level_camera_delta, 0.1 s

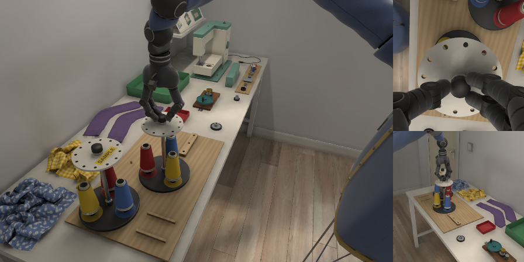R -93 476 748, 0 100 2, -96 -1 28, 19, tips 0 -21 176, 15 19 178, -15 21 178. Base. Camera 1503, 2 58 81, 100 -4 0

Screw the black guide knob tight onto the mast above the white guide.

R500501500500488500503t500497500i500503500m500502500 B500500500
